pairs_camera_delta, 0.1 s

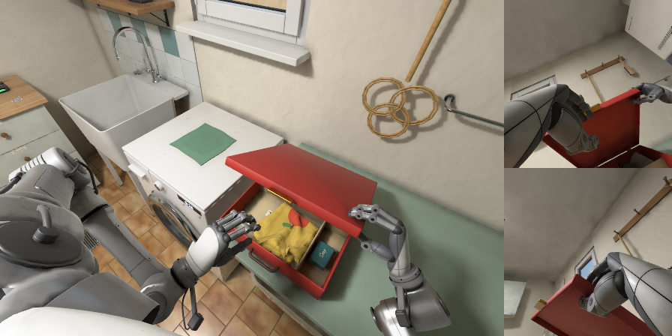R 234 118 538, -78 -44 44, 29 -88 -37, 9, tips 17 38 134, 25 63 135, 6 64 135, -11 63 132. L -4 157 551, 75 -11 65, -25 86 44, 36, tips 14 -25 135, 25 -77 135, 7 -77 135, -11 -77 131. Base. Head 26 46. Camera 762, 0 -70 -72

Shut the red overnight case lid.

R: position x=-10 y=+26 z=+13 rotation rx=+2.0 ry=+1.9 rz=-4.3 grip=-9 thumb thumb_x=+2 thumb_y=+20 thumb_z=-7 index index_x=-2 index_y=-10 index_z=-4 middle middle_x=+0 middle_y=-5 middle_z=-1 ring ring_x=+0 ring_y=-5 ring_z=-2 | L: position x=+0 y=+0 z=+0 thumb thumb_x=+0 thumb_y=+0 thumb_z=+0 index index_x=+0 index_y=+0 index_z=-1 | base forward=+0 left=+0 turn_left=+0.0
